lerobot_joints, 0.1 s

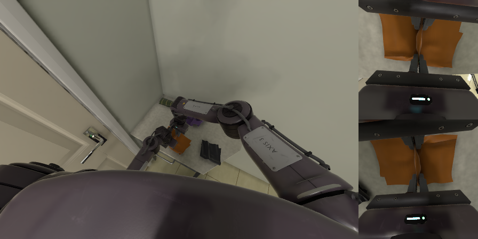R joints 71 -16 -125 39 -56 18 0, 469 74 820, -13 6 -99, 44 90 0, 6. L joints -13 5 -16 102 -14 -76 5, 396 110 820, 17 -9 -98, -44 -90 0, 3. Torso joints 855. Base. Head 9 57. Camera 124 12 1552, 53 8 -84, 15 -99 0
{"right_j1.pos": 71.2, "right_j2.pos": -15.8, "right_j3.pos": -125.5, "right_j4.pos": 39.4, "right_j5.pos": -56.5, "right_j6.pos": 18.3, "right_j7.pos": -0.2, "right_grip.pos": 6, "left_j1.pos": -13.0, "left_j2.pos": 5.5, "left_j3.pos": -16.4, "left_j4.pos": 101.9, "left_j5.pos": -13.7, "left_j6.pos": -76.4, "left_j7.pos": 4.7, "left_grip.pos": 3, "t1.pos": 855.1, "forward.pos": 0.0, "left.pos": 0.0, "turn_left.pos": 0.0, "pan.pos": 8.7, "tilt.pos": 57.2}

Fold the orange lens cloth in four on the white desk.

{"right_j1.pos": 74.3, "right_j2.pos": -12.5, "right_j3.pos": -119.9, "right_j4.pos": 45.6, "right_j5.pos": -60.4, "right_j6.pos": 14.7, "right_j7.pos": -0.3, "right_grip.pos": 1, "left_j1.pos": -13.6, "left_j2.pos": 4.4, "left_j3.pos": -15.4, "left_j4.pos": 106.3, "left_j5.pos": -14.6, "left_j6.pos": -80.6, "left_j7.pos": 4.4, "left_grip.pos": 1, "t1.pos": 855.1, "forward.pos": 0.0, "left.pos": 0.0, "turn_left.pos": 0.0, "pan.pos": 8.8, "tilt.pos": 57.2}
